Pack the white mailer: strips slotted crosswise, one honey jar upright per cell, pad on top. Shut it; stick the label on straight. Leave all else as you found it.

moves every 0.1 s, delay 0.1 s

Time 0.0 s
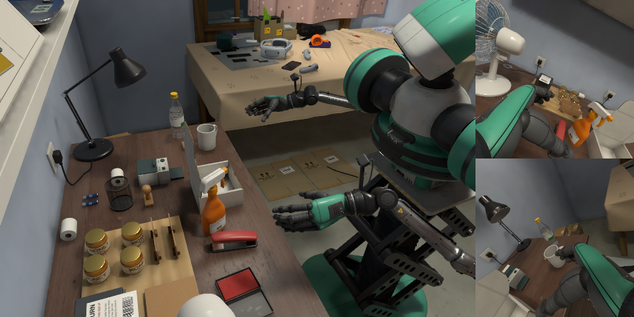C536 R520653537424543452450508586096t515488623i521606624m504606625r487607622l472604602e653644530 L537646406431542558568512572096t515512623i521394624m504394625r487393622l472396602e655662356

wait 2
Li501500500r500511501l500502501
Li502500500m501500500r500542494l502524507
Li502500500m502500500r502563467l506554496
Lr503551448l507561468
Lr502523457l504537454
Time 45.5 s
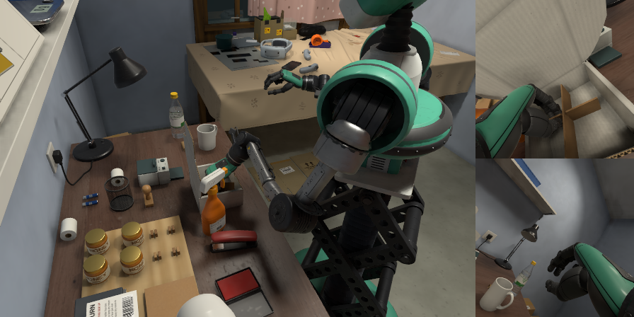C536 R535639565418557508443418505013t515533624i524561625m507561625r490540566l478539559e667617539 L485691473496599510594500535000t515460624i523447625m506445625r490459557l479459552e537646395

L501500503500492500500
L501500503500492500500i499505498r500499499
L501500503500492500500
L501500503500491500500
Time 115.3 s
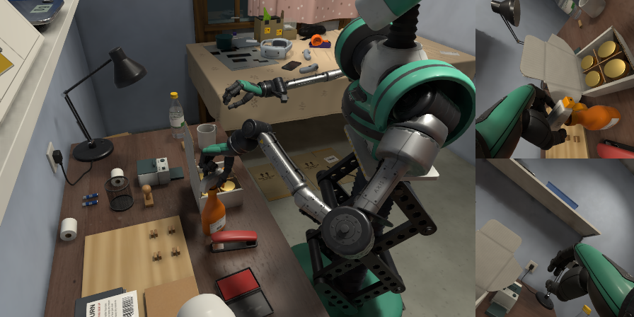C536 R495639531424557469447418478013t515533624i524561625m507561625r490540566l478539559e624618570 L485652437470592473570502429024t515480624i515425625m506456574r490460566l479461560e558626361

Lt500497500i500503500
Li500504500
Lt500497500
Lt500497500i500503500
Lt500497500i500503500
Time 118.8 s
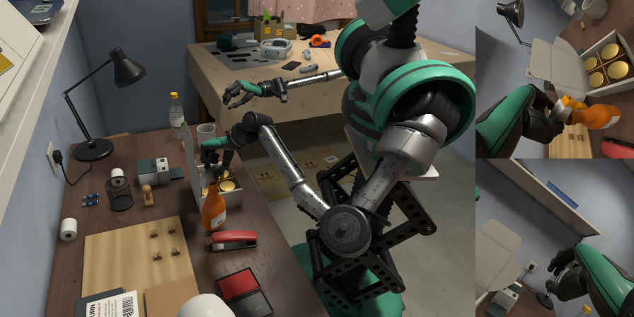C536 R494639531424557469447418478013t515533624i524561625m507561625r490540566l478539559e624618570 L485645437470592473570502429008t516468624i515435625m507455562r490457556l478458551e556624361

L483479479
L476485474
L471490473500499500500
L467493476500498501500
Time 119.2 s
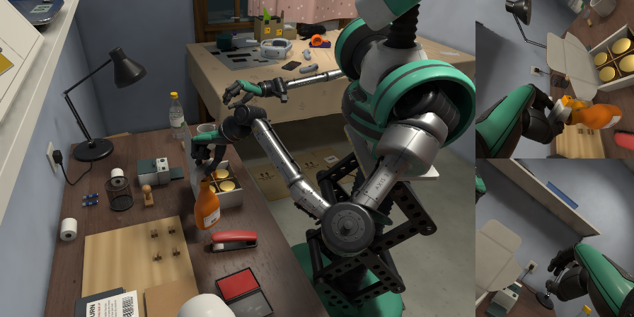C536 R495639531424557469447418478013t515533624i524561625m507561625r490540566l478539559e624618570 L479638428470592473570501429008t516468624i515435625m507455562r490457556l478458551e555619358

L466496478500498501500t500478491
L465498480500498501500
L465499481500497500500
L464499482500497500500
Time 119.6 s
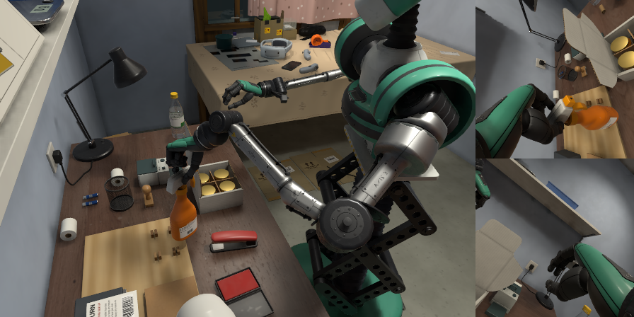C536 R494639531424557469447418478013t515533624i524561625m507561625r490540566l478539559e624618570 L464636418471591472572502431008t516468624i515435625m507455562r490457556l478458551e552616358

L464498482500497501500
L465498481500497501500
L465498481500497501500
L464499481500498501500
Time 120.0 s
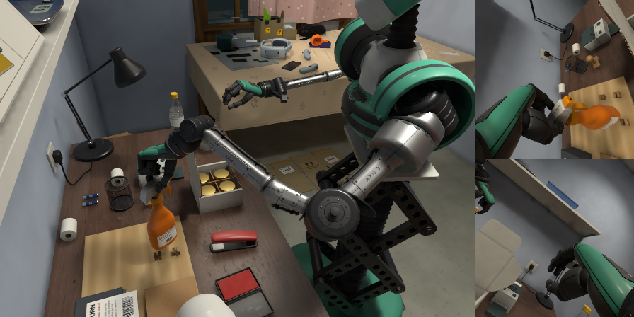C536 R494639531424557469447418478013t515533624i524561625m507561625r490540566l478539559e624618570 L448637410473592471575501434008t516468624i515435625m507455562r490457556l478458551e546614363

L464499482500498501500
L466500483500497501500
L471506485
L478514488499498501500
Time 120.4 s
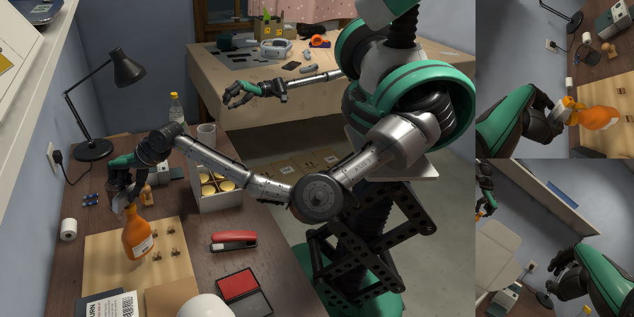C536 R494639531424557469447418478013t515533624i524561625m507561625r490540566l478539559e624618570 L433638402474592470578501437008t515468624i515435625m507455562r490457556l478458551e539609370

L488520494
L496522499
L501518501
L502511501
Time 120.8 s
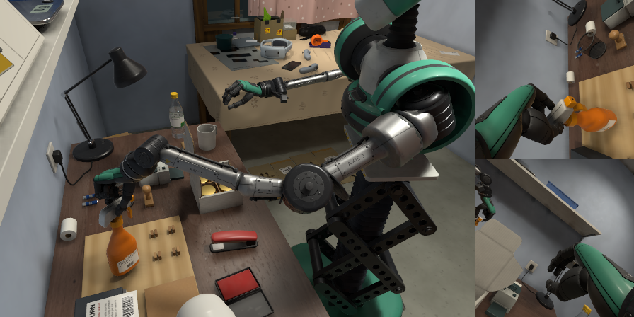C536 R494639531424557469447418478013t515533624i524561625m507561625r490540566l478539559e624618570 L426646398474591469579501439008t515468624i515435625m507455562r490457556l478458551e537609375

L501504501
hold
hold
hold
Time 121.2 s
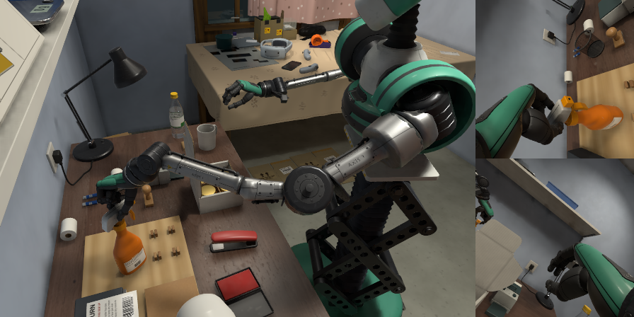C536 R495639531424557469447418478013t515533624i524561625m507561625r490540566l478539559e624618571 L426649399474591469579502438008t515468623i515435625m507455562r490457556l478458551e537610375

L500501499
hold
L501502500
hold
hold
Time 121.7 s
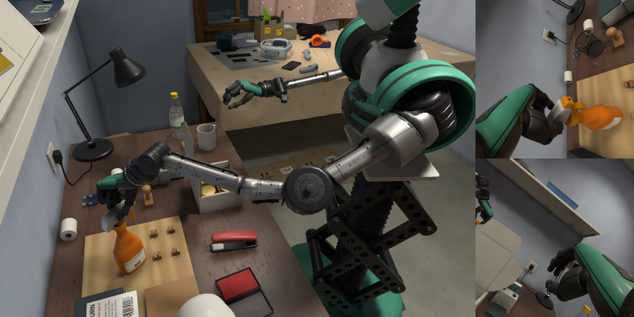C536 R495639531424557469447418478013t515533624i524561625m507561625r490540566l478539559e624618570 L426649399474591469579502438008t515468623i515435625m507455562r490457556l478458551e537610375

hold
L500499500
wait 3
L500500500t501486496i502514496
Lt500498499i500503499
Lt500501500i500499500
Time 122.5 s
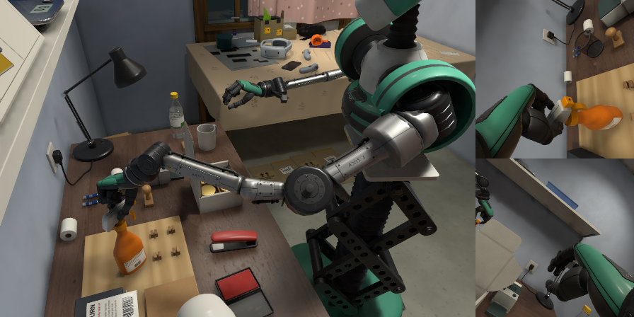C536 R495639531424557469447418478013t515533624i524561625m507561625r490540566l478539559e624618570 L426649399474591469579502438008t515468624i515435625m507455562r490457556l478458551e537610375

Lt500501500i500499500
Lt500501500i500498500
Lt500502500i500498500
Lt500510500i500492500m500501503r500502502l500502502
Lt500517500i500487500m500501506r500501504l500501503
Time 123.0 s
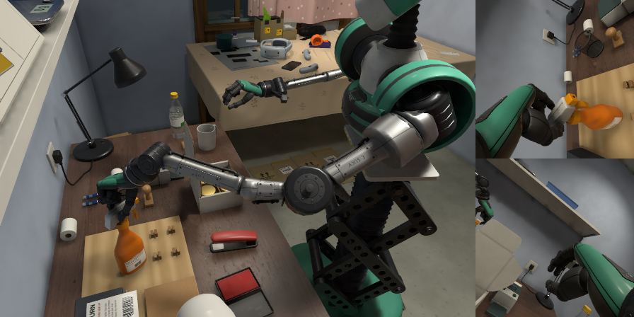C536 R495639531424557469447418478013t515533624i524561625m507561625r490540566l478539559e624618570 L426649399474591469579501438014t514472624i515431625m507455562r490457556l478458551e537610375

L500500500t500517500i500488500m500500507r500502507l500501504
Lt500509500i500494500m500500506l501502504
Li500498500m500500506r500500504l501502505
Lr500500502l500500503
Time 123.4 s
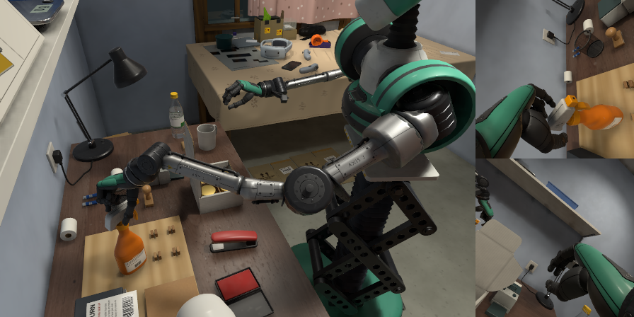C536 R495639531424557469447418478013t515533624i524561625m507561625r490540566l478539559e624618570 L426649399474591469579501438036t514488624i515419625m507456571r490459562l478460556e537610375

L501497500r500500502l501500502
L503492502l501500502
L508485503r500500502l501500501
L518477504r500501501l500500501
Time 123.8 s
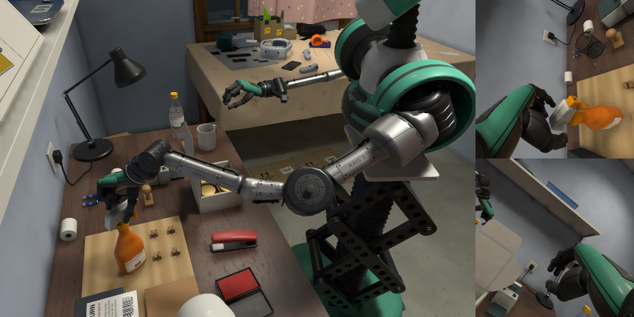C536 R495639531424557469447418478013t515533624i524561625m507561625r490540566l478539559e624618570 L427647400474591469579501438036t514488624i515419625m507456574r490459565l479461559e537610375

L529474501502500500500r500501501
L540477494507499499500
L544485486511499497500
L541494479514500494500
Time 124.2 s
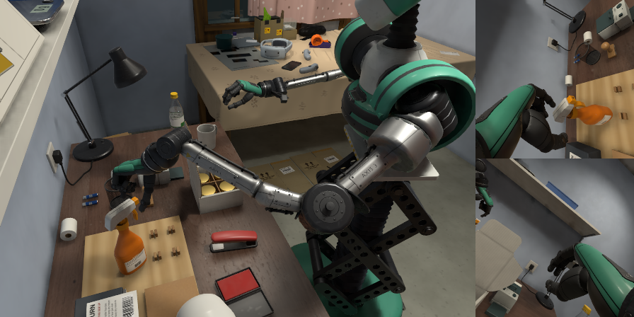C536 R495639531424557469447418478013t515533624i524561625m507561625r490540566l478539559e624618571 L441638399474593474579505439036t515488624i515419625m507456574r490460566l478461560e544613365

L533506475516500492500
L524521473518501495500
L516534474518501499500
L509543475517500503500
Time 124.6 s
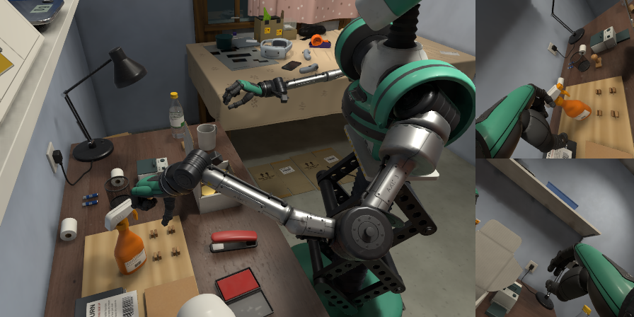C536 R495639531424557469447418478013t515533624i524561625m507561625r490540566l478539559e624618571 L454643390481598497579514440036t515488624i515419625m507456574r490460566l478461560e557616352

L505547475516499506500
L503547473514496509500
L503543471511493511500
L504538470507490511500
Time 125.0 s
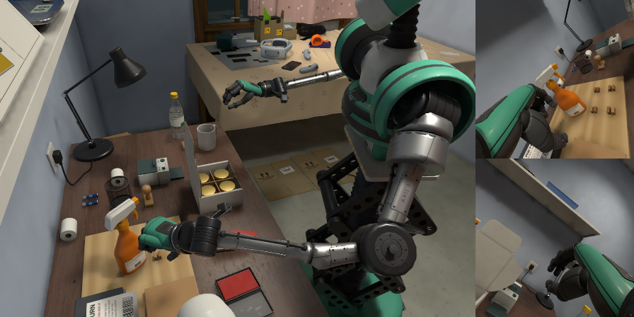C536 R495639531424557469447418478013t515533624i524561625m507561625r490540566l478539559e624618571 L456662380471594518579534448036t515488624i515419625m507456574r490460566l478461560e569623350

L504536473505489510500
L503540482505491508500
L502541490504495505500
L501533497
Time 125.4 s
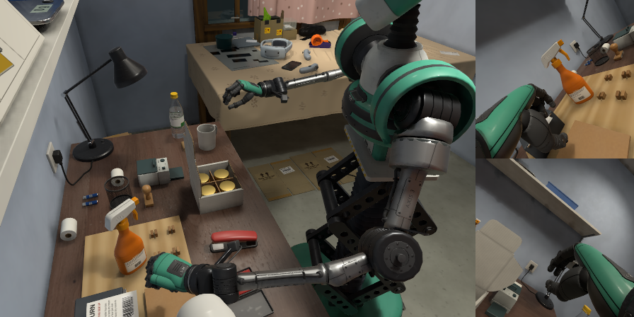C536 R495639531424557469447418478013t515533624i524561625m507561625r490540566l478539559e624618571 L456678370456587521579549463036t515488624i515419625m507456574r490460566l478461560e577632355

L500521500500499501500
hold
L500502500
hold
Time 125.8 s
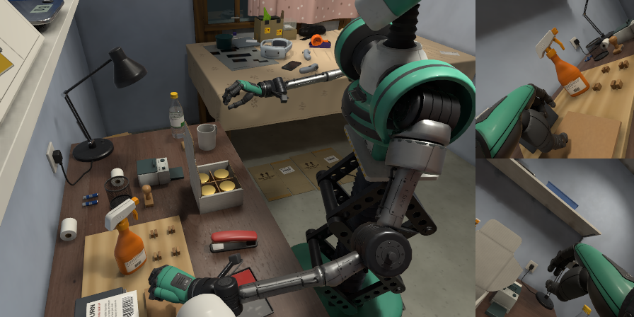C536 R495639531424557469447418478013t515533624i524561625m507561625r490540566l478539559e624618570 L456686370454586521579550464036t515488624i515419625m507456574r490460566l478461560e576637361

hold
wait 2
Lt500501501i501497501m500500503
Lt500508501i503490501m499498518
Lt500516501i505483501m498481539
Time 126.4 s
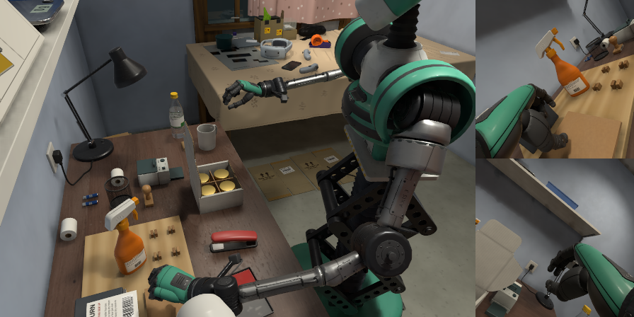C536 R495639531424557469447418478013t515533624i524561625m507561625r490540566l478539559e624618570 L456686370455587521579550464038t514489624i515417626m507456576r490460566l478461560e576637361

Lt501520499i506484500m499449546
Lt501516498i506486498m501446532
Lm502458511
Lt500503499m501480500
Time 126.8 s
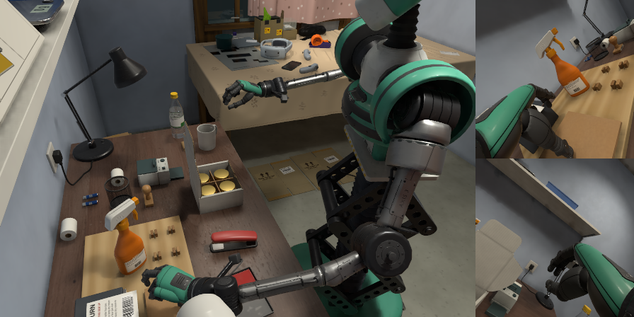C536 R495639531424557469447418478013t515533624i524561625m507561625r490540566l478539559e624618570 L456686370455587521579550464094t515511624i522397625m506406626r490460566l478461560e576637361

hold
Lt500499500i500501500m500500499
L501506501t500493502i500507501m500508500
L502513502t500488501i500511500m500512500
